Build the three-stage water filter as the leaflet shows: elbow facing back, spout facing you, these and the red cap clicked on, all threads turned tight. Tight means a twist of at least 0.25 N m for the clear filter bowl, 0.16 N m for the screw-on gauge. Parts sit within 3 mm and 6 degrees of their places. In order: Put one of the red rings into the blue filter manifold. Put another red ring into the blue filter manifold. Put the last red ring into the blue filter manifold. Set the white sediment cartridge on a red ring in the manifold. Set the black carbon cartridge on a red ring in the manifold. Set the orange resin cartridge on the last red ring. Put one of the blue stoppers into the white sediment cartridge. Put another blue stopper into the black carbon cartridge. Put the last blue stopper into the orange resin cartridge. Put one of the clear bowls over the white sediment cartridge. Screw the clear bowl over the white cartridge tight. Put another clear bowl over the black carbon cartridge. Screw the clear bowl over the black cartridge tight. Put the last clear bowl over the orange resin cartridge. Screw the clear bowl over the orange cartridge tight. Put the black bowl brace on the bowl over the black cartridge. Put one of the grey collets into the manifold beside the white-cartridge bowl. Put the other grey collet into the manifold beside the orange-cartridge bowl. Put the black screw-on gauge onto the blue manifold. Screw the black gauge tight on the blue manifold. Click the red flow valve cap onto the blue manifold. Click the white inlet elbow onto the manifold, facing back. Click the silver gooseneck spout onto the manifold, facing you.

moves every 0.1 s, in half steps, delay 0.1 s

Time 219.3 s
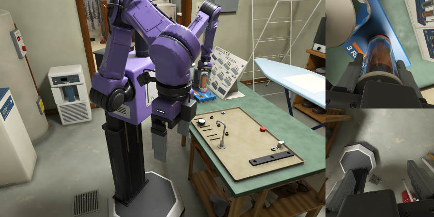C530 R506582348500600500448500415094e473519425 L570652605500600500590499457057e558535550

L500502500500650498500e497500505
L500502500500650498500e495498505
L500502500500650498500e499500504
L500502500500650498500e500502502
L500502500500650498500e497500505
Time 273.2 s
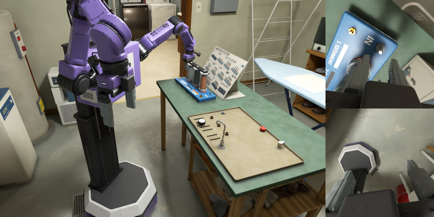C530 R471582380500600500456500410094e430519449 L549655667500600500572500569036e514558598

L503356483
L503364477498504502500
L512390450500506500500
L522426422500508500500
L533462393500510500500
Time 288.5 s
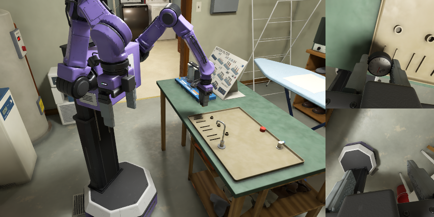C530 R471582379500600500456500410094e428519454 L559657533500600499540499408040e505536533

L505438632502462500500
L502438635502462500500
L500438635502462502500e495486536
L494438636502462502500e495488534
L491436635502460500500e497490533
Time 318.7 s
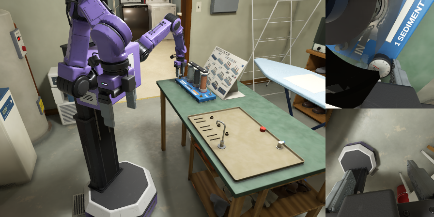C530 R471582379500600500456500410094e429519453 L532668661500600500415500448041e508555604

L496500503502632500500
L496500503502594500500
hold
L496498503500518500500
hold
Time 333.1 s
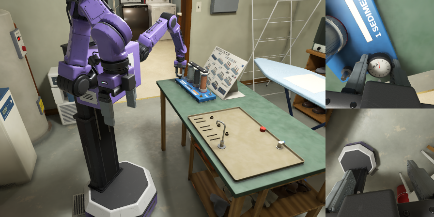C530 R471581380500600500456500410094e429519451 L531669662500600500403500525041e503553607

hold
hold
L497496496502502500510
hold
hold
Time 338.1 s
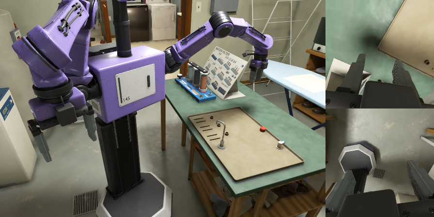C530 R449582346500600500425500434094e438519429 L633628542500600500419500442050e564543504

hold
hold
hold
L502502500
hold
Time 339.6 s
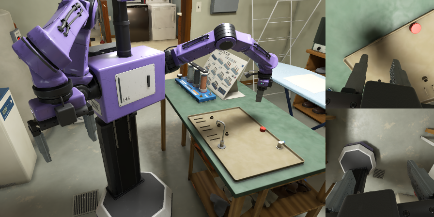C530 R448582346500600500425500434094e438519429 L634648519500600500467500406041e566554489

L507582407498428498500
L506578411500432498500e501560455
L506570419498438498500e500558461
L503556436500450500500
L502540453498464500500
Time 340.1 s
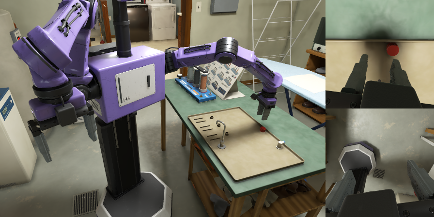C530 R448582346500600500425500434094e438519429 L636665500500600501516501401041e567566479

L502524473
hold
L500502498500498498500
hold
hold
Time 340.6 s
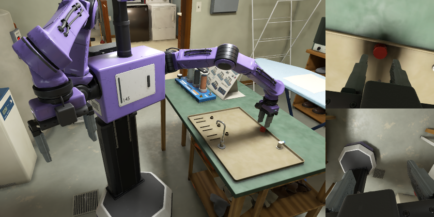C530 R448582346500600500425500434094e438519429 L636670494500600500532500405041e567570477

L500526500
L500552500
L500562500
L502552500
L500532500
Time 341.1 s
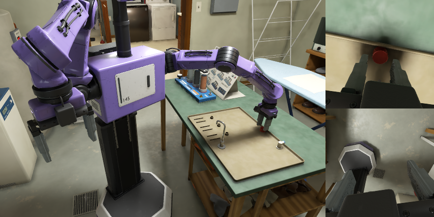C530 R448582346500600500425500434094e438519429 L636676494500600500532500405041e568574477

hold
hold
hold
hold
hold
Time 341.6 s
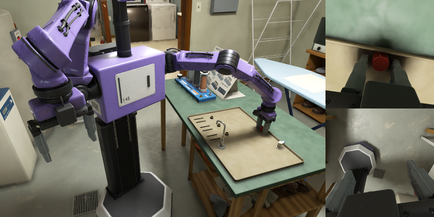C530 R448582346500600500425500434094e438519429 L636681494500600500532500405041e569577478

hold
hold
L504498497
hold
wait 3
L500500500500500500460
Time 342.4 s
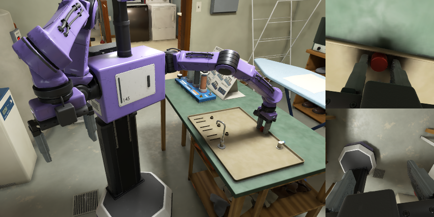C530 R448582346500600500425500434094e438519429 L636680494500600500532500405041e569577478

L500500500500500500460
L500500500500500500473
hold
L500494500
L498462502e492478493
L495428505e484452491
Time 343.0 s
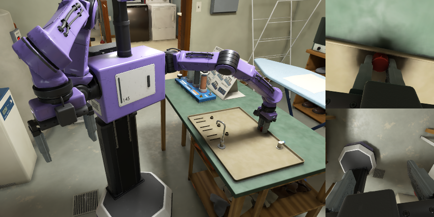C530 R448582346500600500425500434094e438519429 L636680494500600500532500405027e569576478

L480412523e478434490
L462422543
L439446570
L425470591
L415488602e487448517
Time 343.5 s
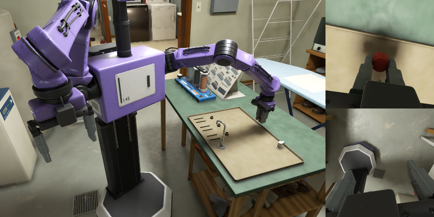C530 R448582346500600500425500434094e438519429 L630665501501600500532499405027e564562478

L410494607e490456522
L408494607e496462527
L408494607e499462533
L408494607e502464540
L408496609e506468546
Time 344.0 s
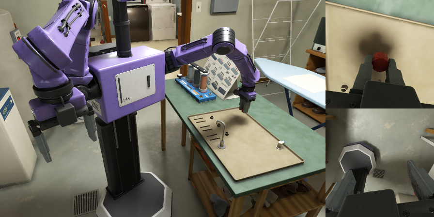C530 R448582346500600500425500434094e438519429 L613664521501600499532499405027e563554482

L410496607e507472552
L410496607e508476556
L410494605e510480559
L408494605
L408494605
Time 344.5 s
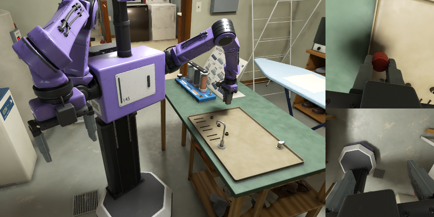C530 R448582346500600500425500434094e438519429 L593663546501600499532499405027e565547496

L408496607
L410496607e513498573
L412496606
L415502602
L420508594
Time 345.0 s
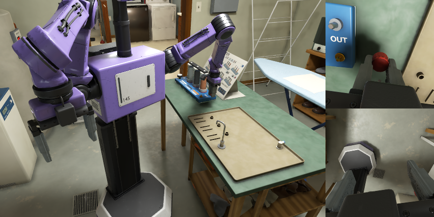C530 R448582346500600500425500434094e438519429 L576662566501600499532499405027e567546509

L434516577
L451518557
L470514533
Le506512509
hold
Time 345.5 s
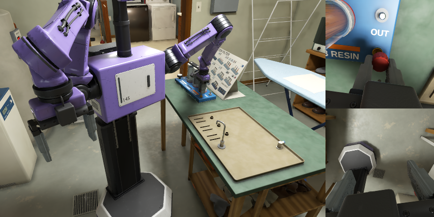C530 R448582346500600500425500434094e438519429 L563665581500600500532499405027e568549524

hold
hold
hold
L500502500
L500506500
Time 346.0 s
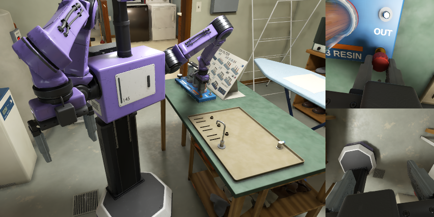C530 R448582346500600500425500434094e438519429 L563665582500600500532500405027e569550523

L500512498
L500514498
L500514500
L500514500
L500514500
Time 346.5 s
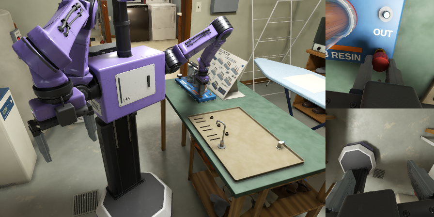C530 R448582346500600500425500434094e438519429 L563667582500600500532500405027e569551525

L500514498
L500514500
L500514500
L500514500
L500516500
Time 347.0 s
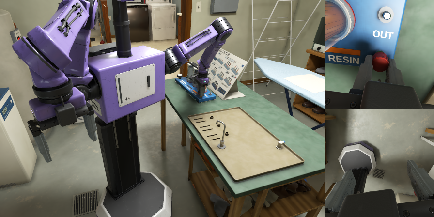C530 R448582346500600500425500434094e438519429 L563670582500600500532500405027e570552527

L500516500
L500516500
L500518500
L500522500
L502502502
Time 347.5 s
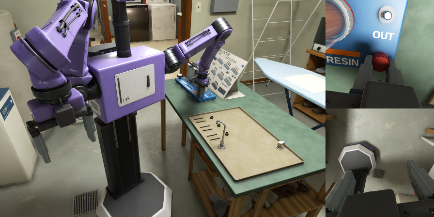C530 R448582345500600500425500434094e438519429 L562672581501600500532500405027e570553528

hold
hold
hold
hold
hold
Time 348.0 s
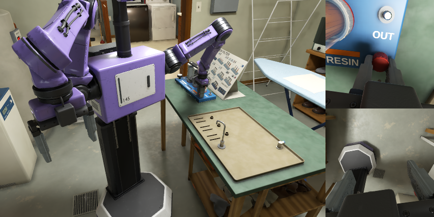C530 R448582346500600500425500434094e438519429 L562672581500600500532500405027e570553528

L500498500
L500494500
hold
hold
hold
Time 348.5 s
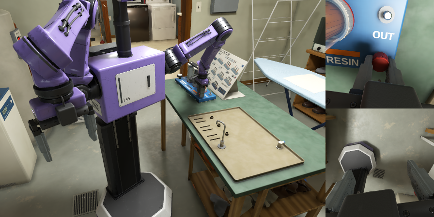C530 R448582346500600500425500434094e438519429 L562672581500600500532500405027e570552528

L500498498
hold
hold
hold
L500500500
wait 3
L500500500500500500527
hold
hold
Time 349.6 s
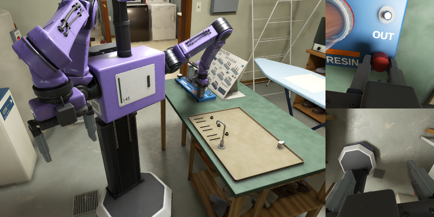C530 R448582346500600500425500434094e438519429 L563672581500600500532500405054e570552528

hold
hold
L501474496
L508436490500504500500
L522416471500510498500
L540426445500520498500
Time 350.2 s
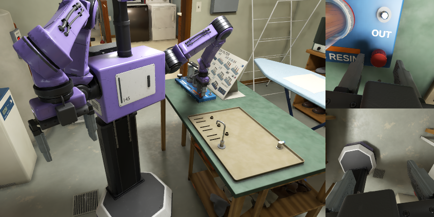C530 R448582346500600500425500434094e438519429 L563666581501600500531500405054e569550525

L556454417501528496500e475464411
L571482399501536496500e477474411
L579498387501540496500e476482417
L582506385499542496500e478488425
L584506382499542494500e477492431
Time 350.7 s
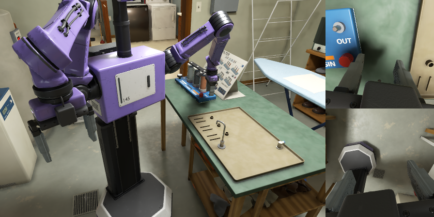C530 R448582346500600500425500434094e438519429 L576659562503600501509500400054e564543507

L584506382499542494500e479496437
L583506380499542494500e479498441
L583508380499542494500e482504444
L583508380497542495500e485508448
L583508380497542495500e488512453
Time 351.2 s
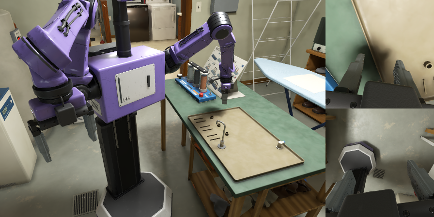C530 R448582346500600500425500434094e438519429 L595660535507600499476501403054e559543491

L583506380497542495500e491516457
L583506380497542495500e494520460
L583506380497542495500e498524464
L583506380495542495500e501528467
L583506380495542495500e506532470
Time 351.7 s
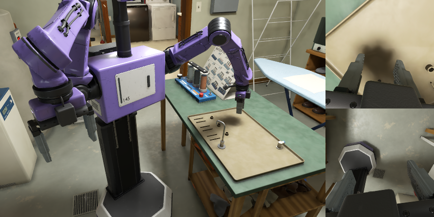C530 R448582346500600500425500434094e438519429 L613662510509599494448500415054e558547482

L583506380495542495500e509536474
L583506380495542495500e514542477
L581508381495542495500
L581508381495542495500
L581506381495542495500
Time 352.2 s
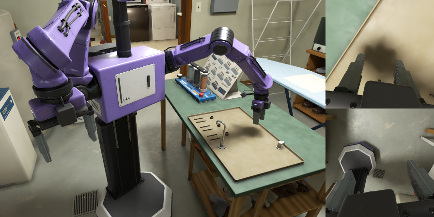C530 R448582346500600500425500434094e438519429 L630663485509599488424499435054e561556477

L582506385495540495500e527564494
L579506389495538495500e530572498
L568506404495534495500e529570502
L553504423495526497500
L535502452495518497500
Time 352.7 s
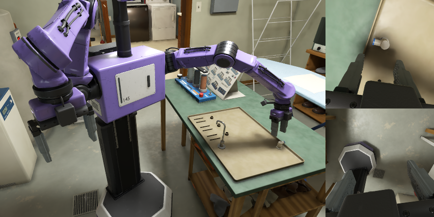C530 R448582346500600500425500434094e438519429 L645665463508598483410500457054e567570477

L519500476
hold
hold
L500498500
hold
L500506500
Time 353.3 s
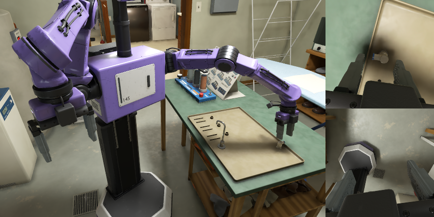C530 R448582346500600500425500434094e438519429 L647665460508598481408500460054e568573478

L500534500500498500500
L500560500502496502500
L500568500
L502556502
L500534502
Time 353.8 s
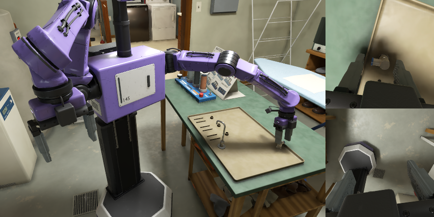C530 R448582346500600500425500434094e438519429 L647674460508598483409500459054e570580478

hold
hold
hold
hold
L502500500500500500460
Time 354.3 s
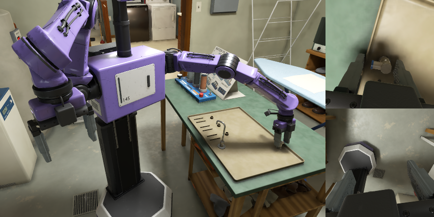C530 R448582346500600500425500434094e438519429 L647676460508598483409500459054e570581478

L500500500500500500460
L500500500500500500460
hold
L500498500
L501478512
L498448531500502500500
L495422556e492426510
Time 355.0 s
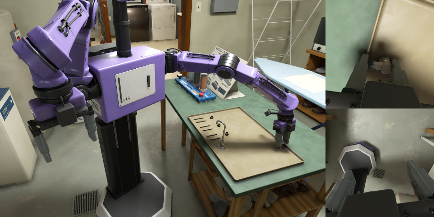C530 R448582346500600500425500434094e438519429 L647675461508598482409500459040e570578479

L492412579500502500500e492418518
L492416598500502500500e492420528
L492422610500504502500e496428538
L492428616500504502500
L492430618500504502500
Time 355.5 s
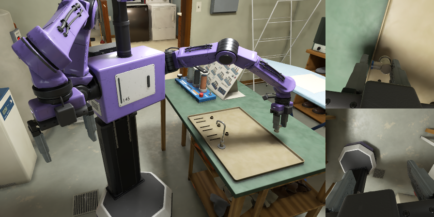C530 R448582346500600500425500434094e438519429 L646658478508598482408500461040e568562485

L492430618
L492430618500504502500
L492430616e495458552
L492430616502504500500
L492430616502504500500
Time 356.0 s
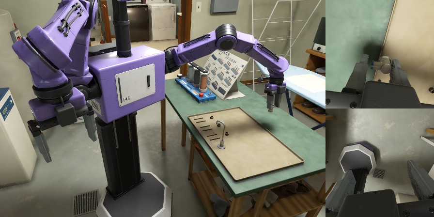C530 R448582346500600500425500434094e438519429 L645643503507598482407500463040e568551496

L492430616
L492430616500504502500
L492430616
L493434614e498486560
L494436609502502500500
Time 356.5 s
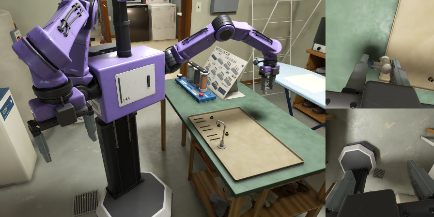C530 R448582346500600500425500434094e438519429 L643628527506598482406500466040e566545509

L495446593
L495456573502504500500
L495472546500502500500
L497486525
hold
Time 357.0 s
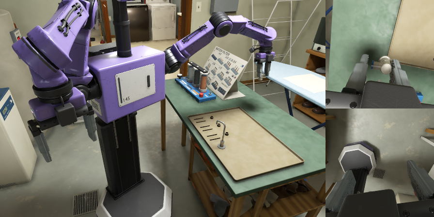C530 R448582346500600500425500434094e438519429 L642619543506598482406500467040e566544517

L500498502
hold
hold
B499500501
B491500504
B477500511
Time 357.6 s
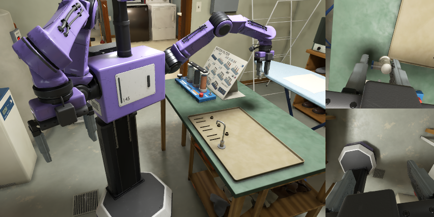C530 R448582346500600500425500434094e438519429 L642618544506598482406500467040e566544518

B462500513
B451500514
B444500518
B442500521
R502502498 L500500498 B444500521
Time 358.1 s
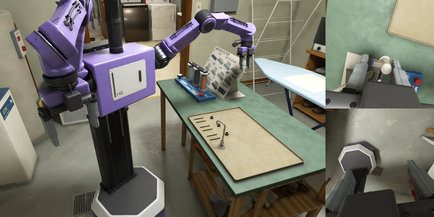C530 R444582364500600500431500427094e425519447 L619618579508598483409500459040e543544548

B451501520
R499504496 B462501516
B475501511
L483486487
hold
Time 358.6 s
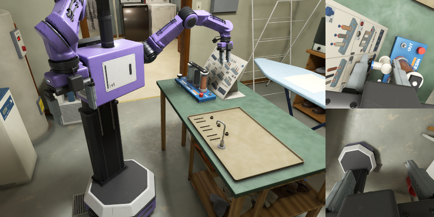C530 R438580380500600499436499423094e414519457 L601620605509598482412499453040e527542563

hold
R508512482
hold
hold
hold
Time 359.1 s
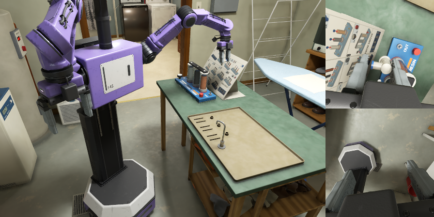C530 R437584373500600502436501423094e414519457 L601617599508598485411500454040e526542563

hold
hold
hold
hold
hold
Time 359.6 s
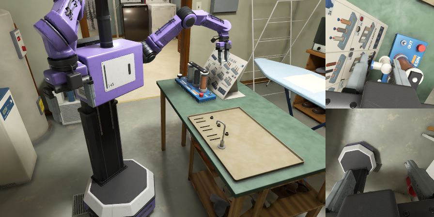C530 R439580381500600499436499423094e414519458 L601620606509598482412499453040e526542564

hold
L468492515 B500500500
R498500502 L448496562500502500500
L425496601498504500500
L416498624498504500500e488506562
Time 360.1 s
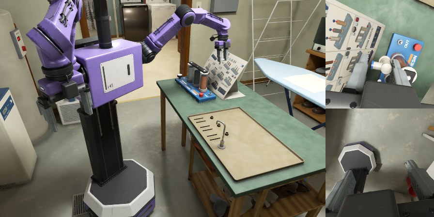C530 R437584374500600501436501423094e414519458 L595616606509598484411501454040e524540568

L414502635498504500500e486504552
L412500627500504500500e484502548
L413492610502504500500e488506541
L410482598502504500500e496516538
L406476589504506499500e507528542
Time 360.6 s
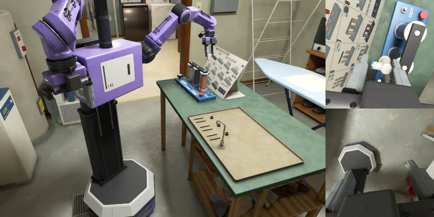C530 R438580381500600499436499423094e414519458 L578617635509598482410500456040e519539577

L407474583504506501500e511544555
L407480585504506501500e517562570
L410492597e513572583
L420522596500504500500e514580585
L435556589e511580580
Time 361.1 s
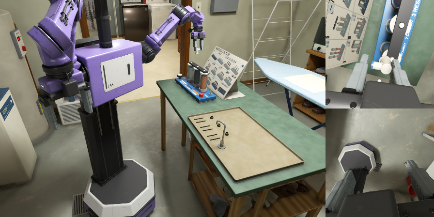C530 R437583376500600501436501423094e414519456 L560612653508598484409501460040e520546586

L456598571e515578562
L473628555500502500500
L482644541
L485644528
L485634517
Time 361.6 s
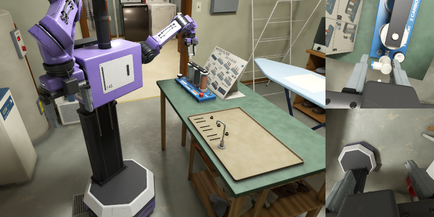C530 R437582378500600500436500423094e414518460 L553630664507598483408500461040e522558596

L485620507
L487594497
L489564488
L490532484
hold
